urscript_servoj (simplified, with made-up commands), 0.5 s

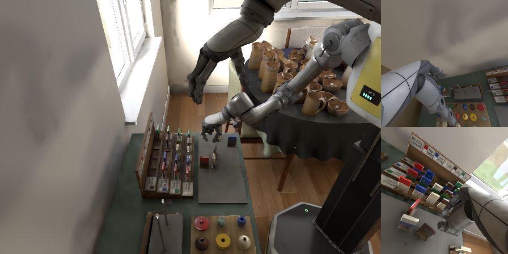R joints -6 30 -14 120 -6 -83 59, 488 -418 105, 5 -3 -100, 80 -60 6, 7, tips 16 33 134, 17 68 135, 7 47 80, -11 43 71. L joints 114 31 -72 71 -100 87 -116, 648 -88 599, 0 0 -100, -100 0 0, 104, tips 9 10 133, 25 -112 135, 6 -113 135, -11 -113 131. Torso joints 864. Base. Camera 898 335 888, -30 -71 -64, -91 41 -3
right: servoj([-0.1045, 0.5315, -0.2366, 2.0871, -0.1036, -1.4418, 1.0354])
right: rq_move(237)
right: set_thumb([0.016, 0.033, 0.134])
right: set_index([0.017, 0.068, 0.135])
right: set_middle([0.007, 0.047, 0.080])
right: set_ring([-0.011, 0.043, 0.071])
left: servoj([1.9846, 0.5400, -1.2582, 1.2340, -1.7489, 1.5261, -2.0185])
left: rq_move(0)
left: set_thumb([0.009, 0.010, 0.133])
left: set_index([0.025, -0.112, 0.135])
left: set_middle([0.006, -0.113, 0.135])
left: set_ring([-0.011, -0.113, 0.131])
set_torso([0.864])
set_base([0.000, 0.000, 0.0000])

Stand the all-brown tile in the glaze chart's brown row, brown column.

right: servoj([-0.0994, 0.4644, -0.2858, 2.1021, -0.1954, -1.5265, 1.0876])
right: rq_move(236)
right: set_thumb([0.016, 0.033, 0.135])
right: set_middle([0.007, 0.046, 0.079])
right: set_ring([-0.011, 0.043, 0.070])
left: servoj([1.9846, 0.5385, -1.2587, 1.2343, -1.7501, 1.5255, -2.0171])
